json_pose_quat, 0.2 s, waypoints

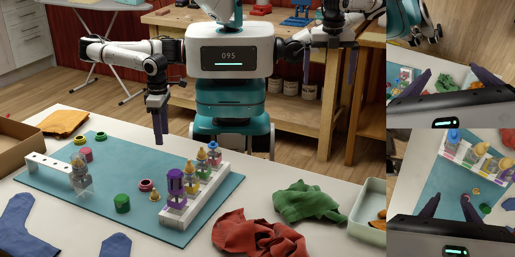R 394 -217 168, 1 0 -100, 100 -8 1, 64. L 288 333 331, 0 0 -100, 0 100 0, 128. Base. Camera 1699 81 916, -87 -13 -48, -12 99 -5
{"right": {"position": [0.394, -0.217, 0.168], "rotation": [0.002, 0.736, 0.677, 0.003], "gripper": 0.064}, "left": {"position": [0.288, 0.333, 0.331], "rotation": [0.000, 0.000, -1.000, 0.001], "gripper": 0.128}, "base": [0.000, 0.000, 0.000]}

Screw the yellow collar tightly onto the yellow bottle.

{"right": {"position": [0.369, -0.262, 0.155], "rotation": [-0.001, 0.724, 0.690, -0.001]}, "left": {"rotation": [0.000, 0.000, -1.000, 0.000]}}
